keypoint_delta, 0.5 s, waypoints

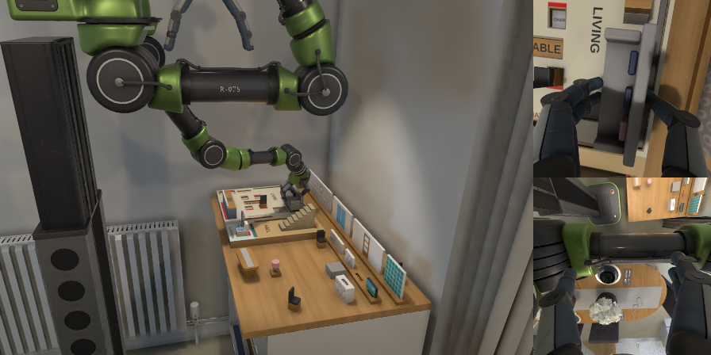R -107 46 795, 0 100 0, 97 0 23, 126, tips 0 -75 146, 12 74 147, -12 74 147. L 117 718 1568, -20 93 31, 96 12 26, 49, tips 0 33 145, 12 -33 146, -12 -33 147. Base. Camera 1636, 0 37 93, 100 -1 0

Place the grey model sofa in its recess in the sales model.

R500500500500500500500500500 L499507504485498495513501502t500487497i500511498m500511498 B500500500
